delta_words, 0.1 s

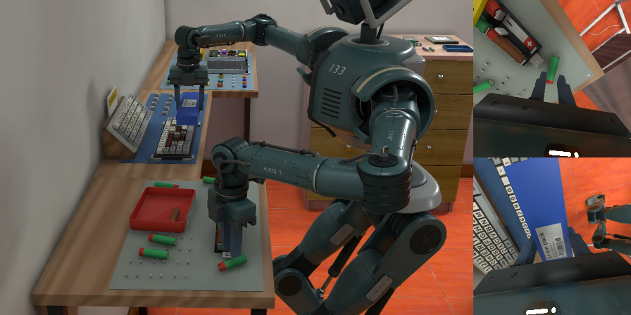R -134 579 1674, 0 100 0, 100 0 -1, 58. L -3 663 1027, 1 100 -1, 56 -1 -83, 22. Base. Camera 711, 0 41 91, 100 -1 0

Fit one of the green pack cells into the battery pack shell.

R right 0 close 10 L left 2 down 17 tipaway 0 B500500500
